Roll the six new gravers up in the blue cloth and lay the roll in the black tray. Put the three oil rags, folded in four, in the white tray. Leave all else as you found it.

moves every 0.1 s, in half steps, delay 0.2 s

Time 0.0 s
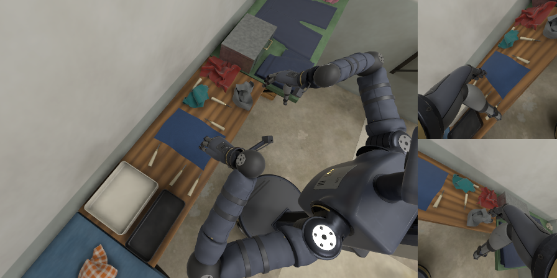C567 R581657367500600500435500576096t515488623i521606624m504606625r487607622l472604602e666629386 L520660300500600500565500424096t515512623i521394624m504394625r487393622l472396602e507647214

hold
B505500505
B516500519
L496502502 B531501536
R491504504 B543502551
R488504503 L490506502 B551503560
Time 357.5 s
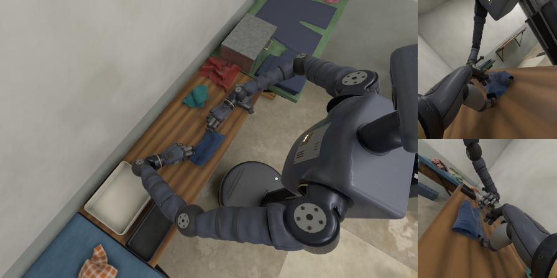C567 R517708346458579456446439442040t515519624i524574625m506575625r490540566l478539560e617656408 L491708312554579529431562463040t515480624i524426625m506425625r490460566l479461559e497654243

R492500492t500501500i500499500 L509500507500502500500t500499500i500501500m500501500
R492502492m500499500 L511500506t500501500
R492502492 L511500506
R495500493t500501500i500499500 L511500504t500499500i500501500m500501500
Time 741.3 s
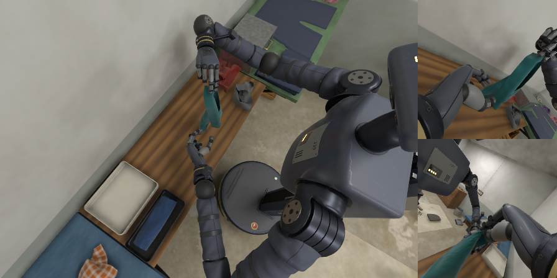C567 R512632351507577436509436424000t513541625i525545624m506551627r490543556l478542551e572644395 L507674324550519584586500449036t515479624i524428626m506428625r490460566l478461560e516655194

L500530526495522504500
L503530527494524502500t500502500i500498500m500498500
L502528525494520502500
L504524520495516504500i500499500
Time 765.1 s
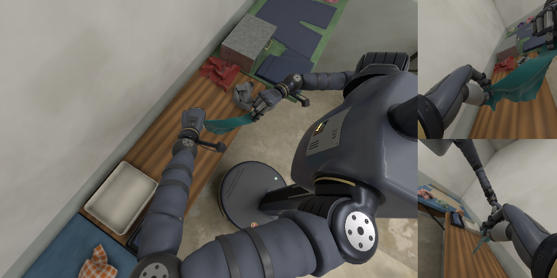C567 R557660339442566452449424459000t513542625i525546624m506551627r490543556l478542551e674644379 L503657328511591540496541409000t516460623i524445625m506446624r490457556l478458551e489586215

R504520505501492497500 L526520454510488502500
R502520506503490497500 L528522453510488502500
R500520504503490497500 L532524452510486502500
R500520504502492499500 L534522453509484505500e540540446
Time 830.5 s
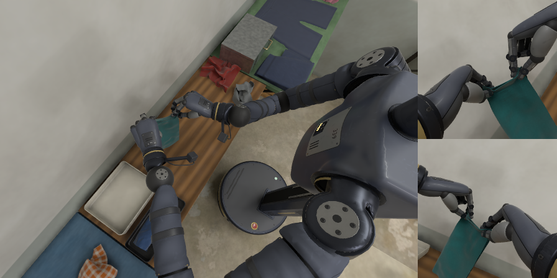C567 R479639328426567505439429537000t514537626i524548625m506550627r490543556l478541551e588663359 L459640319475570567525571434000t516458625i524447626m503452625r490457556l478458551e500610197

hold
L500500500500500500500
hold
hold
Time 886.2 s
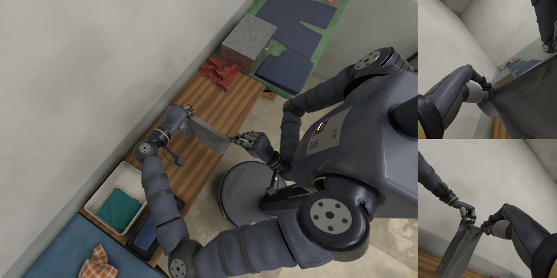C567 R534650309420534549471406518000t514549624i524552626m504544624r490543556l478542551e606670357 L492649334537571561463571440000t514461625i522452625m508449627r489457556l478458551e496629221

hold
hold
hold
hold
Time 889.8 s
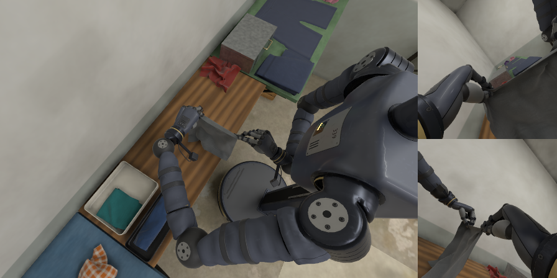C567 R544664319420534549471406517000t514549624i524552626m504544624r490543556l478542551e625670365 L503665344537571560463571440000t513461625i522452625m508449627r489457556l478458551e500638229

R516514528 L514514529
R515514526 L514516527
R515516526 L515516526
R515518526 L515518526
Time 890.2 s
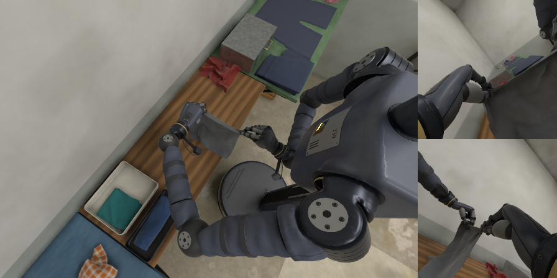C567 R548667325420534549471406517000t514549624i524552626m504544624r490543556l478542551e628667371 L506668350537571561463571440000t514461625i522452625m508449627r489457556l478458551e500640234

R515520524 L513520525
R513522525 L511520526
R512522523 L511522526
R514522522e531492506 L512524523
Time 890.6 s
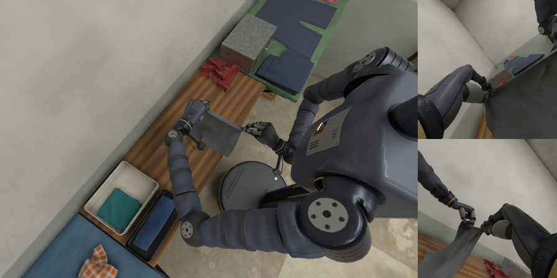C567 R551671331420534549471406517000t514549624i524552626m504544624r490543556l478542551e632665375 L509673356537571561463571440000t513461625i522452625m508449627r489457556l478458551e502643240

R514524522e530494504 L511524521
R514526522 L512526523
R511528521 L510528524
R511532521 L509532522
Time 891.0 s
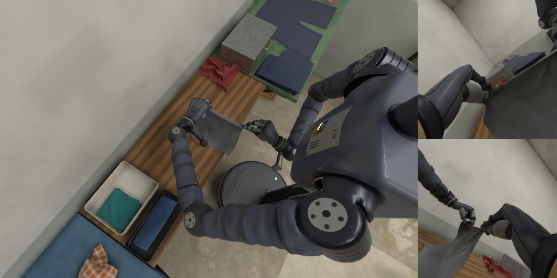C567 R553677336420534549471406517000t514549624i524552626m504544624r490543556l478542551e637663377 L512678361537571561463571440000t514461625i522452625m508449627r489457556l478458551e504646246

R511534521 L509532522
R510528518 L508526518
R507520512 L506518513
R505510507 L502510506
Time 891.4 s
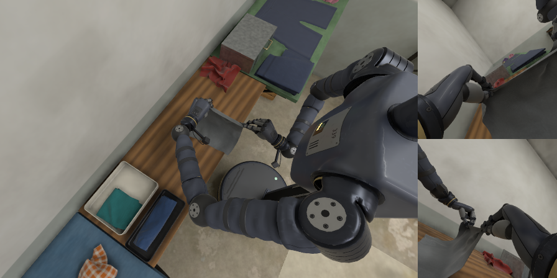C567 R555684341420534549471406517000t514549624i524552626m504544624r490543556l478542551e639662379 L514685366537571561464571440000t514461625i522452625m508449627r489457556l478458551e507649252

L501504502
hold
hold
hold
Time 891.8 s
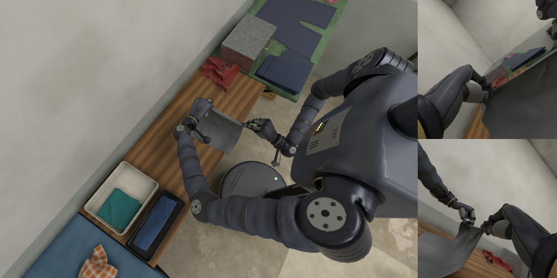C567 R556685342420534549471406518000t514549624i524552626m504544624r490543556l478542551e639662379 L514686367537571561463571440000t514461625i522452625m508449627r489457556l478458551e508649253

hold
R496500491 L494500492
R489502481 L488500483
R486502473 L485502474
R485502470 L481504471
R483504470e478514479 L481504471
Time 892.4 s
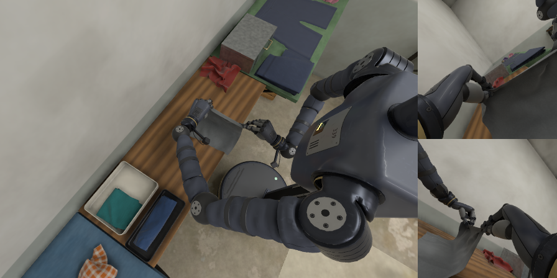C567 R554685340420534549471406518000t514549624i524552626m504544624r490543556l478542551e638664376 L513686364537571561463571440000t514461625i522452625m508449627r489457556l478458551e507649250

R483506470 L482502473
R485506474 L483504475
R487508475 L483506477
R487510475499500498500 L485510476
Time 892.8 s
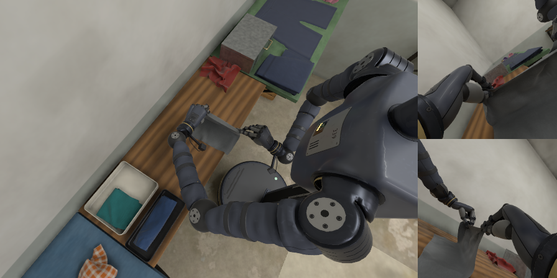C567 R550686333420534549471406518000t514549624i524552626m504544624r490543556l478542551e633667371 L509687358537571561464571439000t514461625i522452625m508449627r489457556l478458551e507649245

R487514475497500497500 L486514478502500499500
R488516477 L487516480
R489518479498500496500 L487518480
R489518481 L485518480502500499500
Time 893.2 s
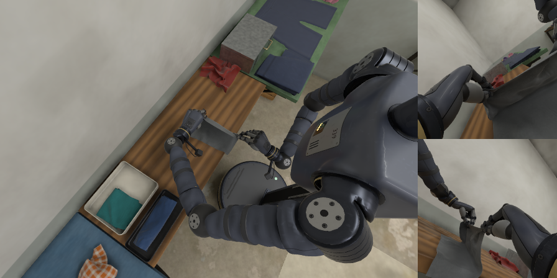C567 R547689328420536549470407519000t514549624i524552626m504544624r490543556l478542551e631669365 L506690353537570561464571440000t514461625i522452625m508449627r489457556l478458551e507649243

R489518481498498496500 L488518481
R489520481e484506483 L490520482
R489522481497500497500e482506479 L488522483
R489522481 L489520485501500497500
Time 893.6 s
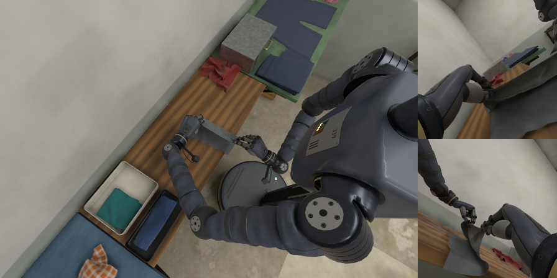C567 R545694323421538548468407519000t514549624i524552626m504544624r490543556l478542551e628671361 L503694348537569562464572441000t514461625i522452625m508449627r489457556l478458551e508650242

R492522482499500498500 L489522485
R493524483498500496500 L489522485
R492526486 L492522486502502499500
R492526486498500496500 L493524488
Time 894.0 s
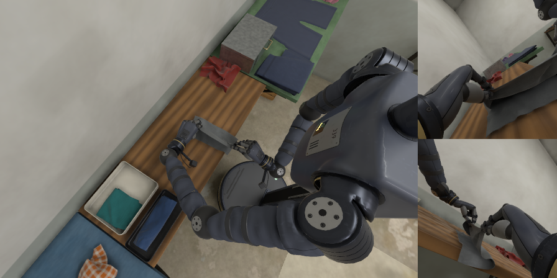C567 R542699319422539548466408520000t514549624i524552626m504544624r490543556l478542551e626672355 L501699344538569562465573441000t514461625i522452625m508449627r489457556l478458551e509651243

R494528485498500496500 L491528489502500499500
R494532487498500496500 L491528489
R493532488498500496500 L493528488
R495526489 L494524492502500499500
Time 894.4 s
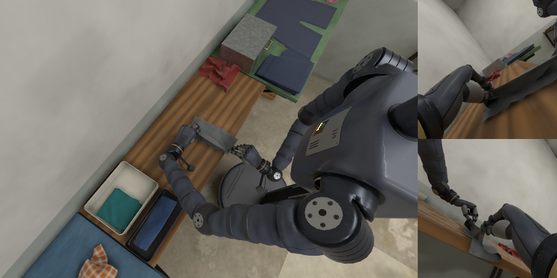C567 R540705316423542548464409522000t514549624i524552626m504544624r490543556l478542551e624673350 L499705341538567563465574442000t514461625i522452625m508449627r489457556l478458551e511652246

R497518493497498497500 L495518493
R499510498
R502504499
L501500502
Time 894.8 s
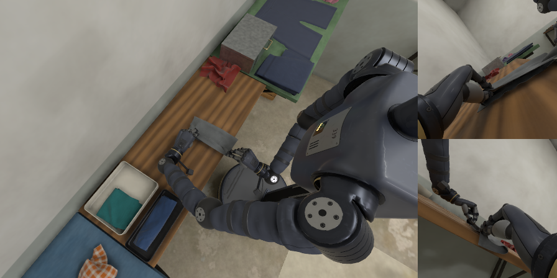C567 R539710314423544546463410523000t514549624i524552626m504544624r490543556l478542551e623674347 L498709339539567564466575443000t513461625i522452625m508449627r489457556l478458551e512653249

hold
hold
R504500500 L500500500499500503500
R508502503 L503500501
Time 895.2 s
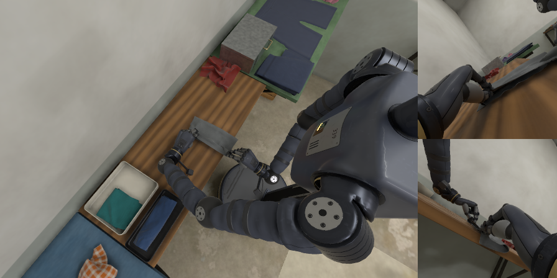C567 R539711314423544546462410523000t514549624i524552626m504544624r490543556l478542551e623674347 L498709340539567564466575443000t514461625i522452625m508449627r489457556l478458551e512653249

R511506504e498500505 L507502501496500502500
R511506504 L507502501496500502500
R511504504 L507502501
R508502503 L505502502498500501500
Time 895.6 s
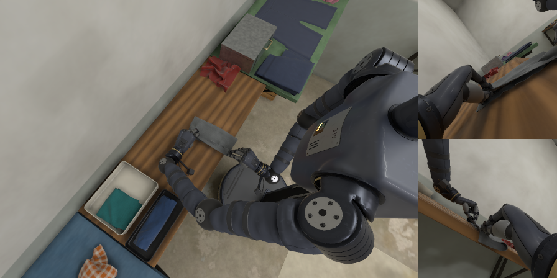C567 R541712315423544546462410523000t514549624i524552626m504544624r490543556l478542551e623673348 L499710340538569562464573441000t514461625i522452625m509449627r489457556l478458551e511653247

R504502500
hold
hold
hold
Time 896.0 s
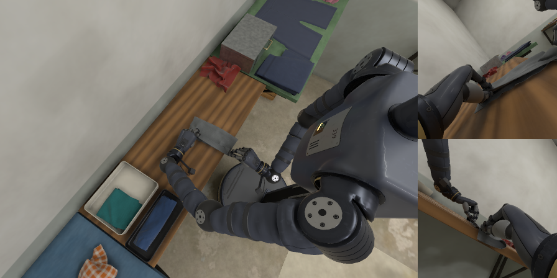C567 R542712316423544546462410523000t514549624i524552626m504544624r490543556l478542551e624673348 L500710340537569562464572441000t514461625i522451625m509449627r489457556l478458551e512653247

R502498499t503521491 L501498502
R500496500t503514494i497488496m501496497r500499502l500499501 Lt503480492i499508496m497510494r500501502l500500501
R500496500t502497499i500499499m502506500r500499504l501498505 L501496502t502495497i501495501m498499497r500501503l501502505
R498494501t501494500i500500499m502505501r500496507 L502494504t501498499i501496500m499498498r501502508
R498494501t500484501i500508500m502514502r500498507l501498506 L504494505t502508499i500492499m499490499r500501505l501502506
R497494503t500489501i500504499m501508502r500499505l500499504 L504494505t501505500i500493500m499495500
